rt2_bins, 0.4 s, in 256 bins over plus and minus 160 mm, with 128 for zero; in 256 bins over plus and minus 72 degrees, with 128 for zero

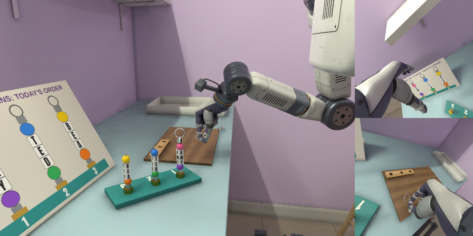R 378 -247 81, 11 9 -99, 62 -78 0, 3, tips 15 32 124, 16 57 126, 6 44 68, -10 41 61, -21 40 54. L 625 -20 495, 0 0 -100, -100 0 0, 96, tips 15 12 123, 21 -106 124, 4 -106 125, -13 -107 122, -28 -104 102. Camera 281 565 364, 21 -94 -26, -98 -21 -2

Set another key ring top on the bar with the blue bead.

0 145 152 140 137 117 152 254 128 130 128 128 127 128 128 128 127 128 128 127 128 128 128 128 128 128 128 128 128 0 128 128 128 128 128 128 128 128 128 128 128 128 128 128 128
